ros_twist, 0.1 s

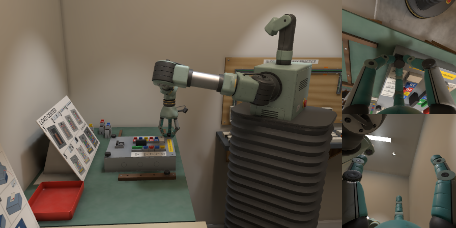R 205 -203 345, -1 15 99, 90 -43 7, 142, tips 0 -82 147, 71 41 147, -71 41 147. L 489 194 85, 0 0 -100, -100 0 0, 21, tips 0 19 147, 15 -9 146, -16 -9 147. Base. Camera -333 1317 604, 56 -78 -29, -81 -59 1

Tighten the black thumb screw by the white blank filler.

right_twist: {linear: {x: 0.000, y: 0.000, z: 0.000}, angular: {x: 0.00, y: 0.00, z: 0.00}}
right_gripper: {position: 0.142}
right_thumb: {thumb_x: 0.000, thumb_y: 0.000, thumb_z: 0.000}
right_index: {index_x: 0.000, index_y: 0.000, index_z: 0.000}
right_middle: {middle_x: 0.000, middle_y: 0.000, middle_z: 0.000}
left_twist: {linear: {x: -0.001, y: -0.004, z: 0.002}, angular: {x: 0.00, y: -0.01, z: 1.97}}
left_gripper: {position: 0.025}
left_thumb: {thumb_x: 0.000, thumb_y: 0.016, thumb_z: -0.001}
left_index: {index_x: 0.017, index_y: -0.004, index_z: -0.003}
left_middle: {middle_x: -0.013, middle_y: -0.011, middle_z: -0.001}
cmd_vel: {linear: {x: 0.000, y: 0.000}, angular: {z: 0.00}}
